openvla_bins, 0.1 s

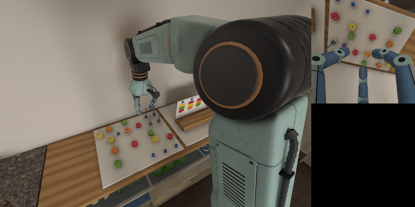R -59 18 582, 0 78 63, -97 14 -18, 45, tips 0 -37 147, 24 14 147, -24 14 147. Base. Head -27 39. Camera 662, 0 -77 -63

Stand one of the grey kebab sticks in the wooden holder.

131 126 140 129 131 131 60 128 132 128 128 128 128 128 128 128 128 128 128 128 128
